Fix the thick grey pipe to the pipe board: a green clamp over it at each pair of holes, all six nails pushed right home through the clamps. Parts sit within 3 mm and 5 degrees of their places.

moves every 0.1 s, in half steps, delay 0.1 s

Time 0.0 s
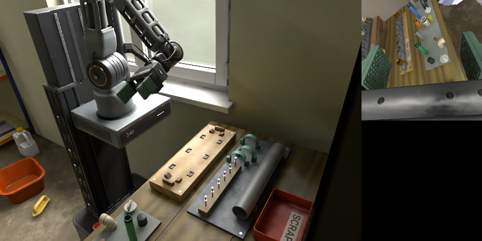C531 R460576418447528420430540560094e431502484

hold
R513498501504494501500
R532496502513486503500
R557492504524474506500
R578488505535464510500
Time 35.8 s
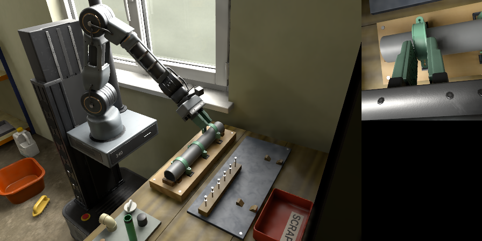C531 R515633462563565457443501418017e426539497

R500518500
R500506500
hold
hold
R500502500500500500513
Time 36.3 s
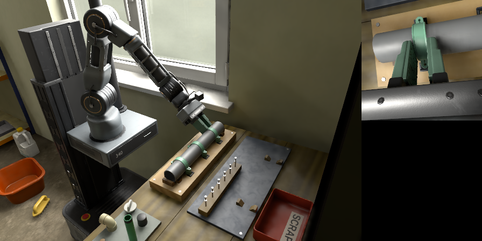C531 R515635462563564457443501418017e428540497

hold
hold
hold
hold
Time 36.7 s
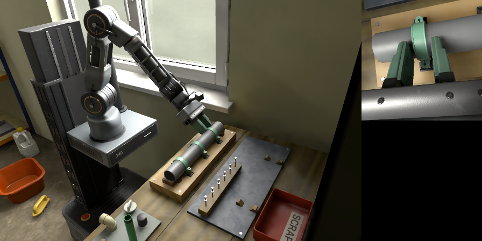C531 R515635462563564457443501418030e428540497

hold
R500488500
R500468500
R500452494502502500500
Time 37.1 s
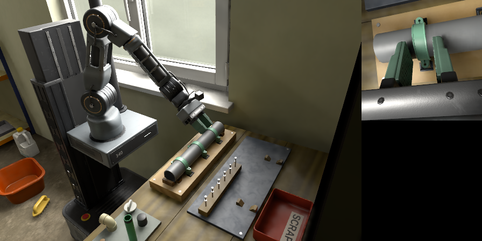C531 R515632462563564457443501418030e425539497

R506444484
R518454463500506502497
R529476435501510504497
R538498412503514505500
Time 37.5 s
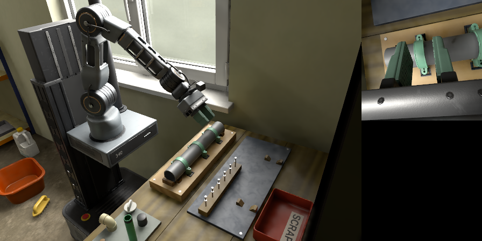C531 R518624455560566455439501420030e423539496

R541506401503516505500
R540506397503516503500
R541506399503516503500
R536506413501514504497
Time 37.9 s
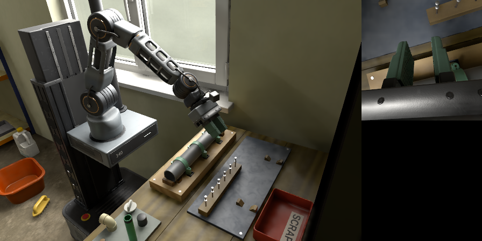C531 R526625434553569451431501428027e435543488

R527504436501510504500
R517502459500506502500
hold
hold
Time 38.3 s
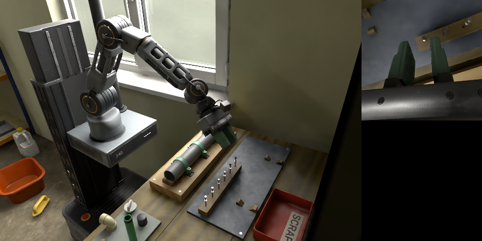C531 R530626424549571449427501431024e441547484

hold
hold
R508510490
R518520481
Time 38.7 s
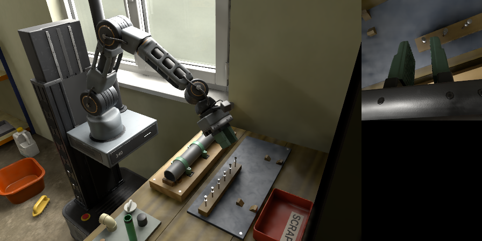C531 R531627424549570449427500431024e441547483

R528530472
R528532472500500500476
R521532478
R513526486
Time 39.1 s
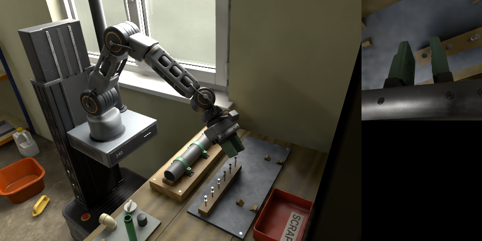C531 R536634418549571449427500431024e448553479

R507514494
hold
hold
R500500500
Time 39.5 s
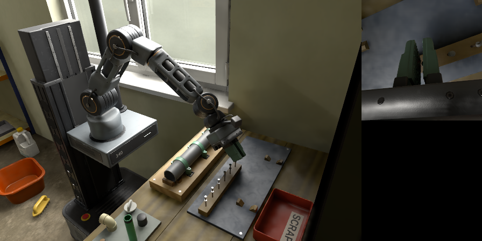C531 R537635418549571449427500431007e449554478

hold
hold
R500480500
R500458500
R500434506
